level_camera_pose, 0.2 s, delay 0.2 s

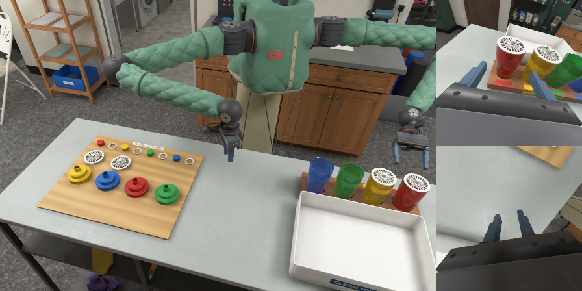R 48 833 857, 1 100 0, -31 0 95, 35. L 738 833 820, -24 34 -91, -97 0 25, 92. Base. Camera 987, 1 67 74, 100 -1 0
R512708464501600500469500595035 L684708455476534409403500525092 B500500500

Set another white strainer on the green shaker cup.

R488711469500600500466500594035
